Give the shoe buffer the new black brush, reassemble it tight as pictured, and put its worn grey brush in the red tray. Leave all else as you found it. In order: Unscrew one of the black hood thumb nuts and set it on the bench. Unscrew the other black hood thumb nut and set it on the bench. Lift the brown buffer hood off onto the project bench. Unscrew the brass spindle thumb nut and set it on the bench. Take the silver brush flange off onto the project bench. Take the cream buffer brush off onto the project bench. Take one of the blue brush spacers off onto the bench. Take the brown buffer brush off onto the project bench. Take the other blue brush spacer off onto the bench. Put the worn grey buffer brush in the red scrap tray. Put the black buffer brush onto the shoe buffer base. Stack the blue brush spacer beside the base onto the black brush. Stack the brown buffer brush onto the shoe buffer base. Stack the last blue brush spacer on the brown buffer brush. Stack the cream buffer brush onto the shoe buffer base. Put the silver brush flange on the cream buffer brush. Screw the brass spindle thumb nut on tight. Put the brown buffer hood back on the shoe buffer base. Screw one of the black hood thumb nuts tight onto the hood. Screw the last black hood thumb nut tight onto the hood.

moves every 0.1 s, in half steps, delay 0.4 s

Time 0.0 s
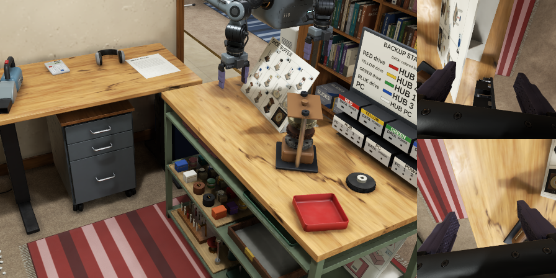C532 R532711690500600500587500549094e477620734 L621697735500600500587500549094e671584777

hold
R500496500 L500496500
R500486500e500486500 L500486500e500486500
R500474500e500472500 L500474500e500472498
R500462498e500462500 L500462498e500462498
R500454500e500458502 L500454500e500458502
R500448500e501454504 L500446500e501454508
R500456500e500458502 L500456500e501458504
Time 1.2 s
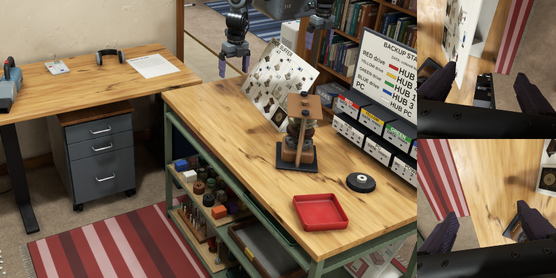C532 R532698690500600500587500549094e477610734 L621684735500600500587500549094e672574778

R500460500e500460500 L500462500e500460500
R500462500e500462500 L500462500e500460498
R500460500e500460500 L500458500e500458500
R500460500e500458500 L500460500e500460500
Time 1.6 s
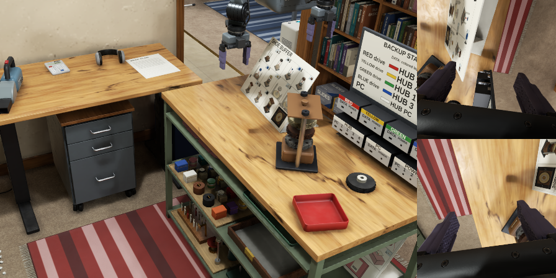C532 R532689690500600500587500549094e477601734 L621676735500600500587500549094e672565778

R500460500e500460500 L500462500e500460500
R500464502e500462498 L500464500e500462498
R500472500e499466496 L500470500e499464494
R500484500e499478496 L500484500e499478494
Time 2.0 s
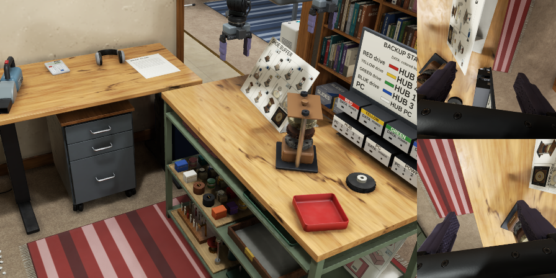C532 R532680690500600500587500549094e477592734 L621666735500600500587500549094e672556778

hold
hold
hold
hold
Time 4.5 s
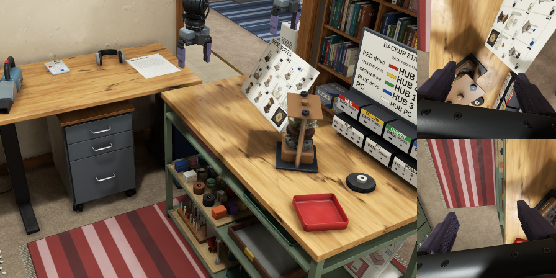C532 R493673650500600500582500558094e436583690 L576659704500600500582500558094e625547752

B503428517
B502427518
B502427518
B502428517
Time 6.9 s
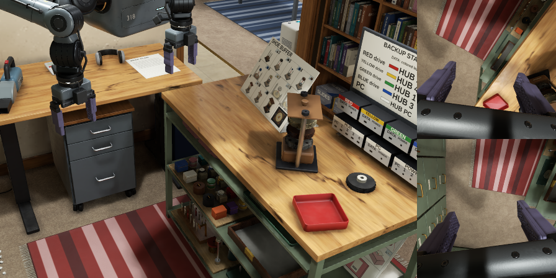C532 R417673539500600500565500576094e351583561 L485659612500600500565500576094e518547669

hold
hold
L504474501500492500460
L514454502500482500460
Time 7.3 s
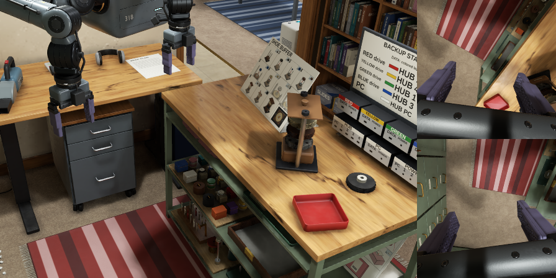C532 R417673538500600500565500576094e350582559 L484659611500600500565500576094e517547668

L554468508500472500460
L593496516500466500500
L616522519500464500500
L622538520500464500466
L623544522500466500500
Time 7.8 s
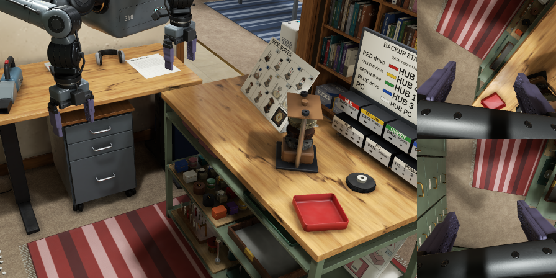C532 R417673538500600500565500576094e350582559 L486654612500600500560500580094e517545671

L623544522502468500500
L622544520500468498500
L622542520500466498500e561550527
L622542520500466498500e571566532
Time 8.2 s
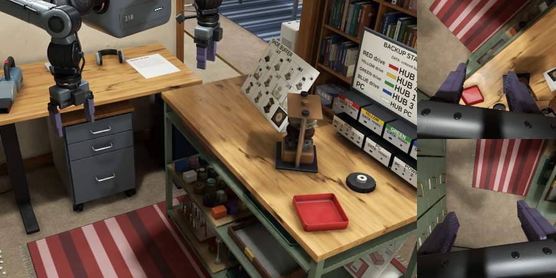C532 R417673538500600500565500576094e350582559 L509657616500600500536500593056e530548679

L622544520500466498500e569576532
L622544520500466500500e557572530
L622544520500468500500e546568523
L624544520500468498500e535558515
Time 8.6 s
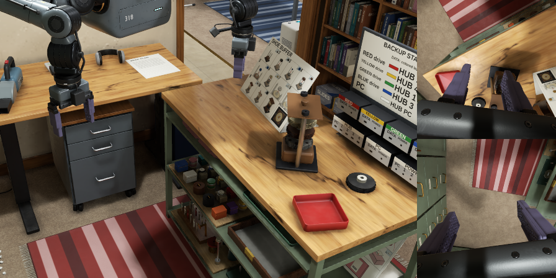C532 R417673538500600500565500576094e350582559 L536667620500600500511500599050e543557685

L622544518500466498500e529562508
L612550518500468498500e524566498
L599558516500472498500e515556490
L564560509500482498500
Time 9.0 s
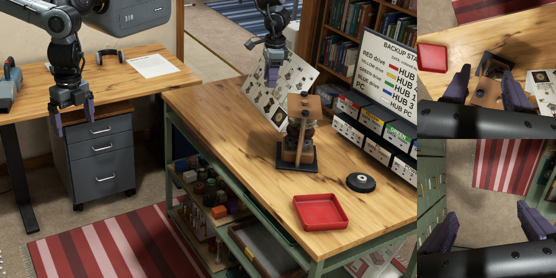C532 R417673538500600500565500576094e350582559 L563677625499600500486500599050e556573692

L529554502
L508532497
L502510498
hold
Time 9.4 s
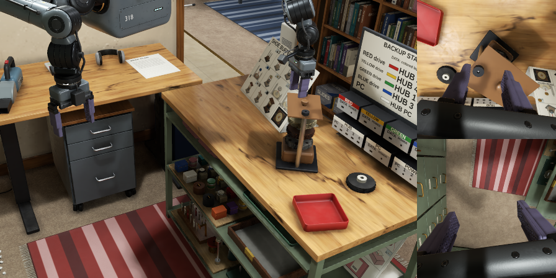C532 R417673538500600500565500576094e350583559 L588688630499600500462499593050e561586692

hold
L508516497
L516534496
L514544498
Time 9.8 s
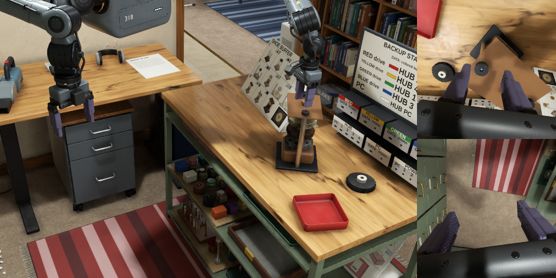C532 R417673538500600500565500576094e350582559 L592696631500600500460500592050e562591690

L512540498
L506532499
L502524500500498500460
L500512500500498500460
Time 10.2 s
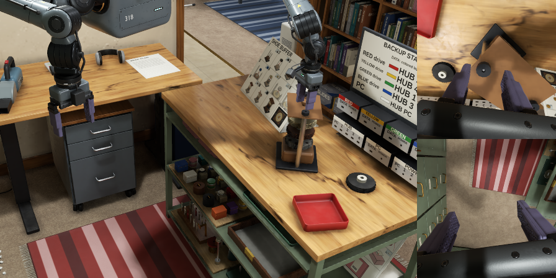C532 R417673538500600500565500576094e350583559 L594700630500600500460500592050e562594688

L500506500500500500460
hold
L500500500500500500460
L500498498498500500470
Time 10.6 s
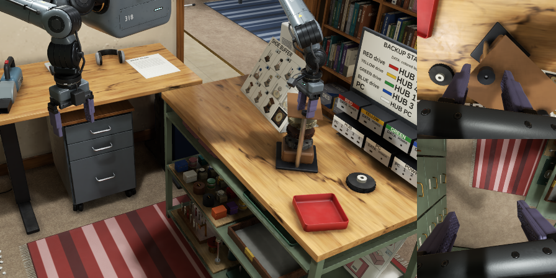C532 R417673538500600500565500576094e350582559 L595707630500600500459500591050e562599686

hold
L500498500500500500500
hold
hold
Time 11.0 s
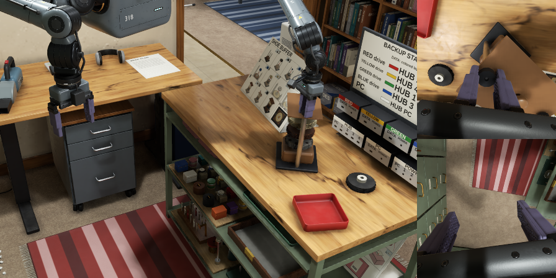C532 R417673538500600500565500576094e350583559 L595708630500600500459500591026e562599685

hold
L500498498500450500500
L500498498500400500500e511536519
L500498498500384500500
L500498500500382500500
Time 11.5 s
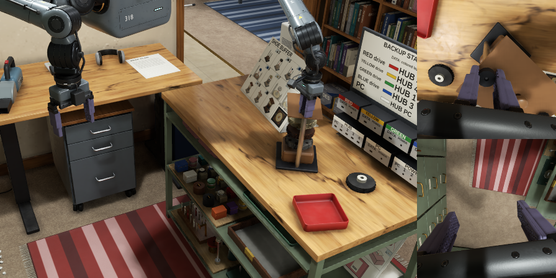C532 R417673538500600500565500576094e350582559 L595708630500600500460500591026e562599686

L500498498500382500500
L500498498500382500500
L500498498500382500500e501516506
L500498498500382500500
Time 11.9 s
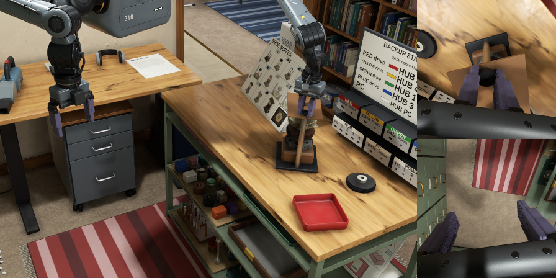C532 R416673538500600500565500576094e350582559 L595708630500600500410500544026e563605688

L500498500500384498500
L500498500500382498500
L500498500500382500500e500510502
L500498500500384500500e500498498
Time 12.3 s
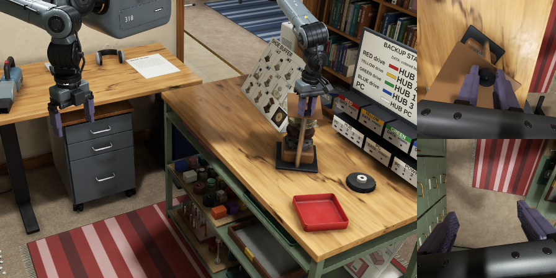C532 R417673538500600500565500576094e350583560 L595708630500600501410500457026e563610690

L500498498500382500500e499492496
L500498500500382500500
L500498500500382500500e500502502
L500498500500382500500e500494500
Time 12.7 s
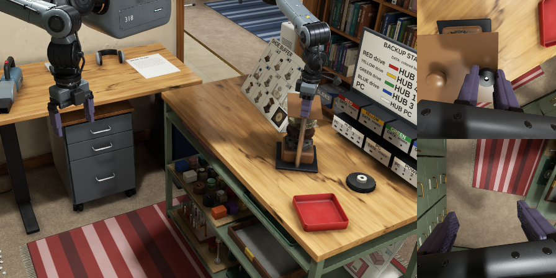C532 R416673538500600500565500576094e350583560 L595708630500600500478500402026e564614691

L500498500500384500500e502498498
L500498500500384500500e500500502
L500498500500382500500e502496498
L500498500500382500500e502498498
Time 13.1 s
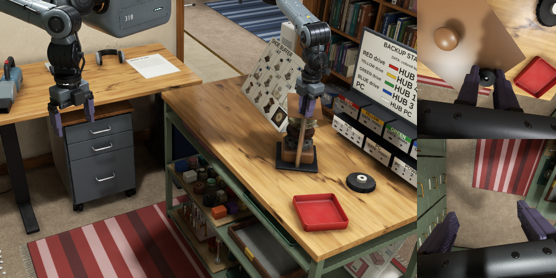C532 R417673538500600500565500576094e350583559 L595708630500600500563500422026e564614691

L500498500500384500500e500500502
L500498500500384500500e500500502
L500498500500382500500e500500502
L500498500500386500510e500502502
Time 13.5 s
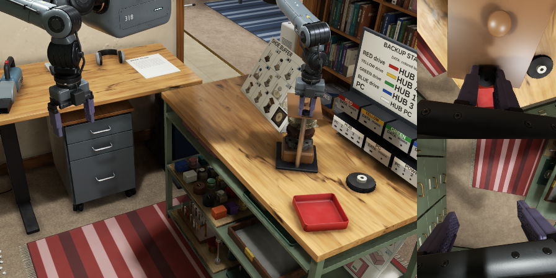C532 R416673538500600500565500576094e350582559 L595708630500600500600500500026e564614691

L500498500500406500500e502496498
L500498500500434500500
L500498500500464500500
hold
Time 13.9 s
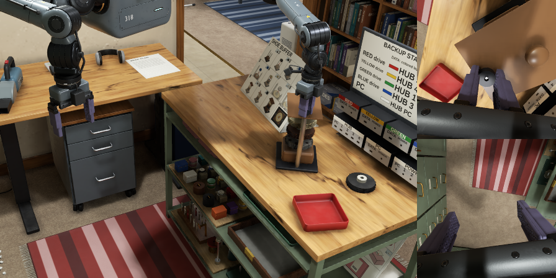C532 R417673538500600500565500576094e350583559 L595708630500600500563500578026e564614691

hold
hold
hold
L500500500500550500500
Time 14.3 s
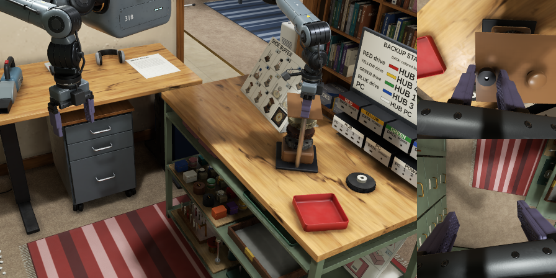C532 R417673538500600500565500576094e350583559 L595707630500600500525500597036e564614691

L500500500500600500500
L500500498500616500500e499472490
L500502500500616500500
L500500500500618500500
L500500500500618500500
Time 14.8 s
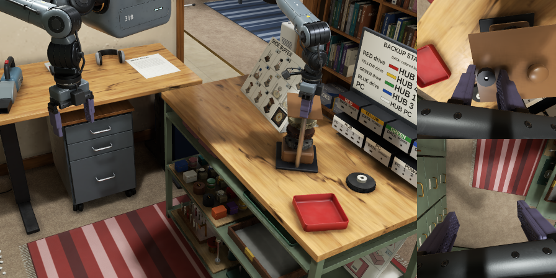C532 R417673538500600500565500576094e350583559 L595707630500600500550500587036e564613691

L500498500500616500500e497470490
L500498500500616500500
L500500500500618500500
L500500500500618500500e497492494
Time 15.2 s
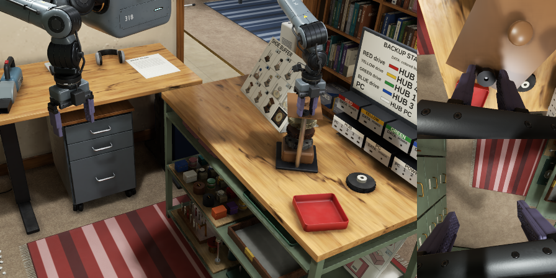C532 R417673538500600500565500576094e350583559 L595708630500600500599500515036e563608690

L500500500500616500500e503500504
L500500500500616500500e503502504
L500500500500618500500e500504500
L500500500500618500500e503500504
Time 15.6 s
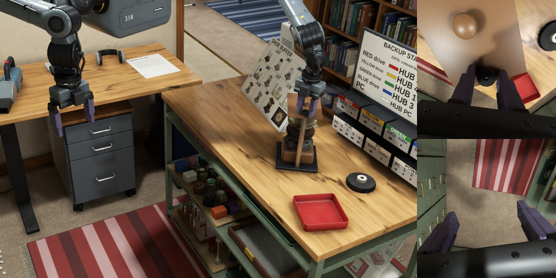C532 R417673538500600500565500576094e350583559 L595707630500600500573500432036e562602687

L500500500500616500500e503498504
L500500500500616500500
L500500500500618500500e500496500
L500500500500618500500e503504506
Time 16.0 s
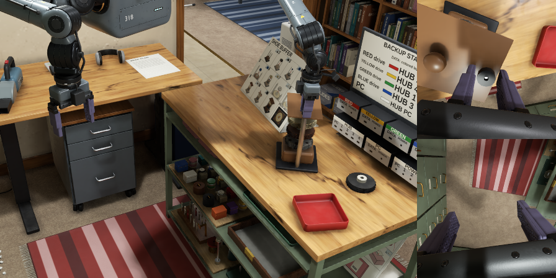C532 R417673538500600500565500576094e350583559 L595707630500600500493500400036e562603687

L500500500500618500500e503508506
L500500500500618500500
L500500500500616502500e500496498
L500500500500618502500e500502498
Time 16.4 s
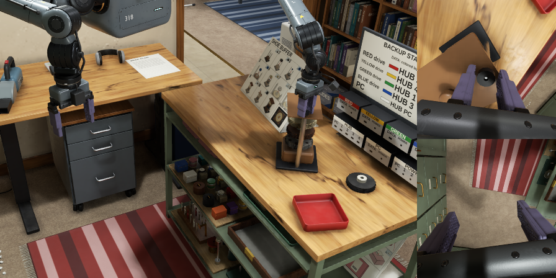C532 R417673538500600500565500576094e350583559 L595707630500600500418500443036e562602687

L500500500500618500500e500502500
L502500500500614500464
L500500500500592500500
L500498498498566500500
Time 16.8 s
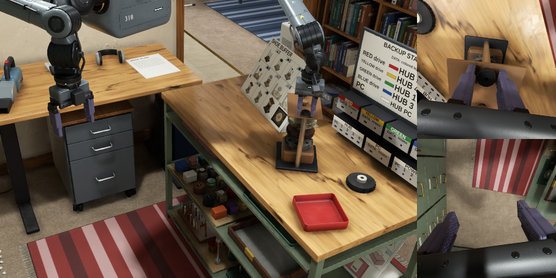C532 R417673538500600500565500576094e350583559 L595707630500600500404500529036e562602687

L500500502500536500500
hold
hold
hold
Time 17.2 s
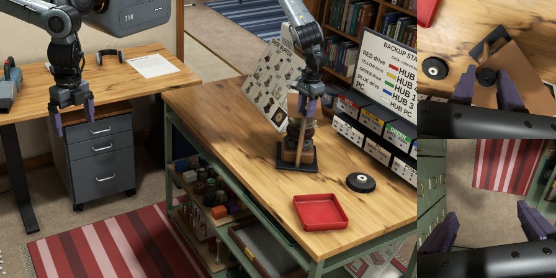C532 R417673538500600500565500576094e350583559 L595707630500600500451500587035e562600686

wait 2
L500500500500450500500
L500500498500400500500e508538515
L500500500500384500500
L500500500500382500500
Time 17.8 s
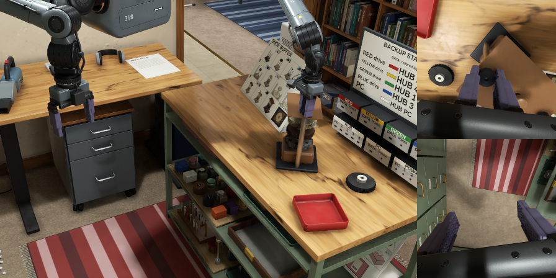C532 R416673538500600500565500576094e350583559 L595707630500600500460500592026e562599686

L500500500500382500500
L500500500500382500500
L500500500498384500500
L500500500498384500500
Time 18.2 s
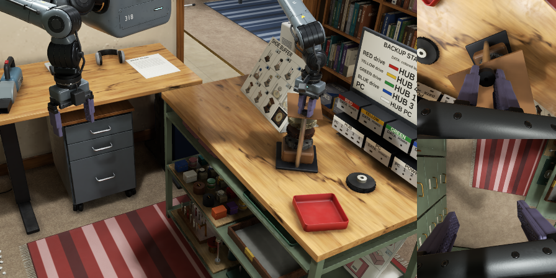C532 R417673538500600500565500576094e350582559 L595707630500600500415500553026e563605688

L500500500500382500500
L500500500500382500500e502510500
L500500500500384500500e502498498
L500500500500384500500e500496500
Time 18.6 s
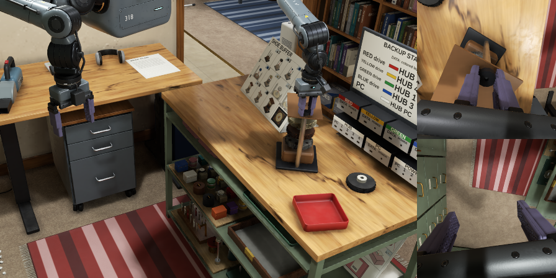C532 R417673538500600500565500576094e350582559 L595707630500600500406500467025e564611690

L500500500500382500500e502500498
L500500500500382500500e500502502
L500500500500382500500e500502502
L500500500500382500500e502498498
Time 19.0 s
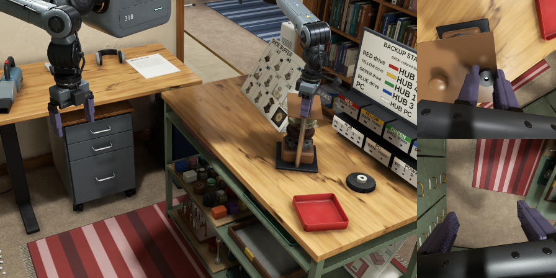C532 R417673538500600500565500576094e350582559 L595707630500600500467500406025e564613691

L500500500500382500500e502500498
L500500500500384500500e502500498
L500500500500382500500e502500498
L500500498500382500500e498502500
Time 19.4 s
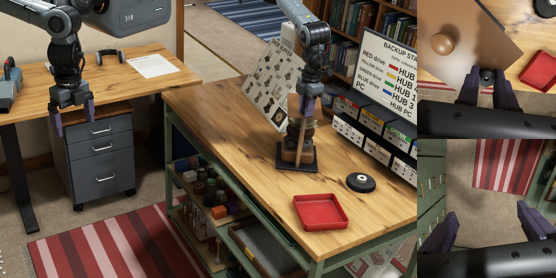C532 R417673538500600500565500576094e350583559 L595707630500600500553500415025e564614691

L500500498500382500500e498502500
L500500498500382500500e499496496
L500500500500382500500
L500500500500386500511e500500500
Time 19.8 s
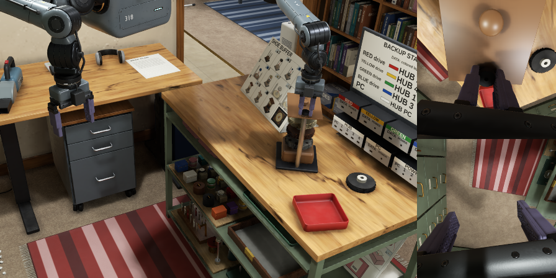C532 R417673538500600500565500576094e350583559 L595707630500600500599500489025e564613691

L500500500500408500500
L502500500500434500500
L500500500500464500500
L500500500
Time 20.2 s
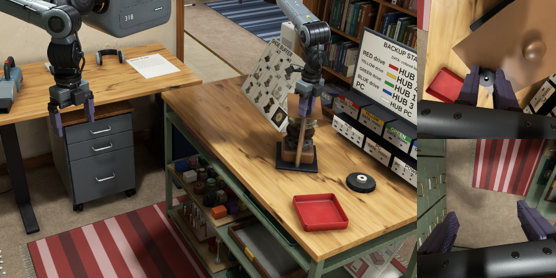C532 R417673538500600500565500576094e350583559 L595707630500600500570500571025e564614691

hold
hold
hold
hold
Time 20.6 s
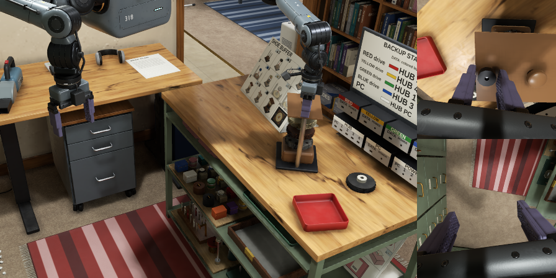C532 R417673538500600500565500576094e350583559 L595707630500600500526500597036e564615691

L500500500500550500500
L500500500500600500500e499476496
L500500498500616500500
L500498498500616500500
L500500500500618500500
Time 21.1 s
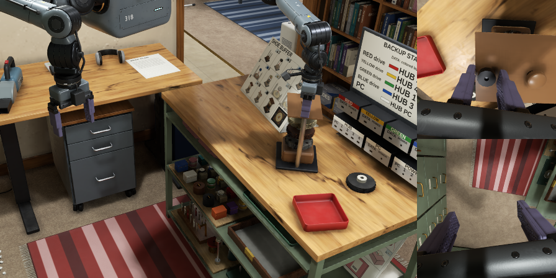C532 R417673538500600500565500576094e350583559 L595707630500600500530500595036e564615691

L502500502500618500500e499472492
L500500500500618500500
L500498498500616500500
L500500500500616500500
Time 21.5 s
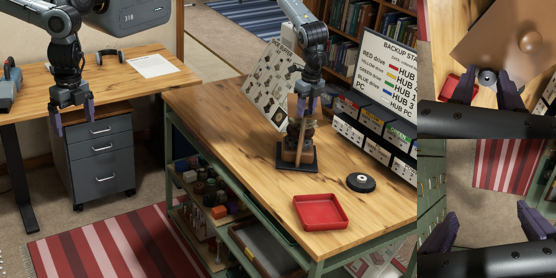C532 R417673538500600500565500576094e350583559 L595707630500600500593500537036e564610690

L500500500500618500500
L500500500500618500500e500492500
L500500500500616500500e500500500
L500500502500616500500e500500500
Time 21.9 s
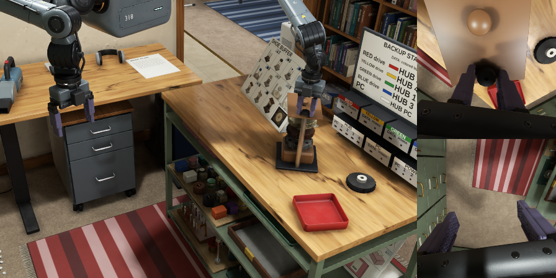C532 R417673538500600500565500576094e350582559 L595707630500600500587500451036e563605688

L500498498500618500500e500498500
L500502500500618500500e500500500
L500500500500618500500e500502500
L502498500500618500500e503502504
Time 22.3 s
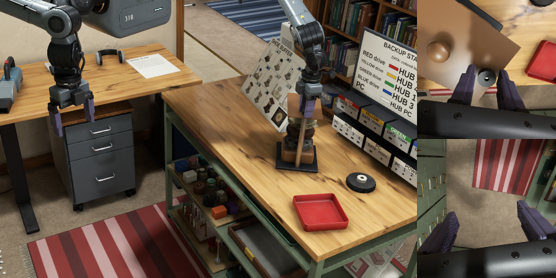C532 R417673538500600500565500576094e350583559 L595707630500600500516500401036e563602687

L500500500500616500500
L500500500500616500500e500498500
L500500500500618500500e503504506
L500502502500618500500e503504506
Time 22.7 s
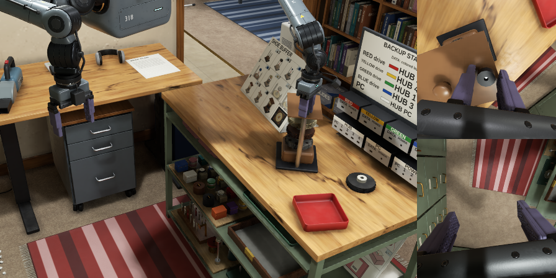C532 R417673538500600500565500576094e350583559 L595707630500600500432500426036e562602687

L500500500500614500464e500500500
L500500498500592502500e502508502
L500500500500566502500e503512504
L500500502500536500500
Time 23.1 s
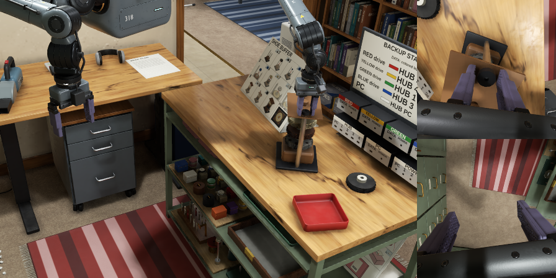C532 R417673538500600500565500576094e350583559 L595707630500600500400500507036e563602687

hold
hold
hold
hold
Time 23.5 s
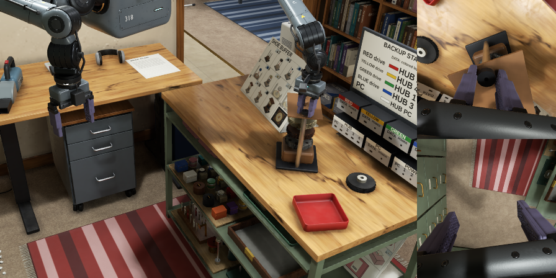C532 R416673538500600500565500576094e350583559 L595707630500600500423500563028e563604688

L500500498500450500500
L500500498500400500500
L500500498500384500500
L500500500500384500500
L500500498500382500500
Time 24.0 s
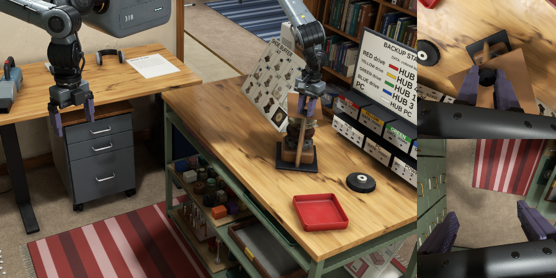C532 R417673538500600500565500576094e350583559 L595707630500600500421500561027e563604688

L500500498500382500500
L500500498500382500500
L500500500500382500500e502512502
L500500500500384500500e500500502
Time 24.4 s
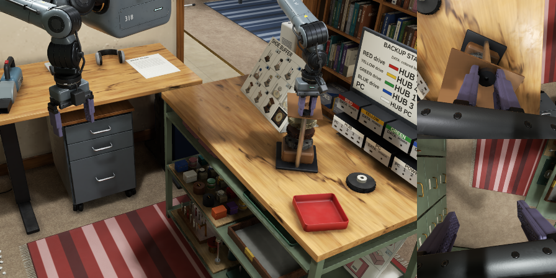C532 R417673538500600500565500576094e350583559 L595707630500600500402500478027e564609690

L502500500500384500500e500500500
L502500500500382500500e500496498
L502500500500382500500e500498500
L500500500500382500500e502502500
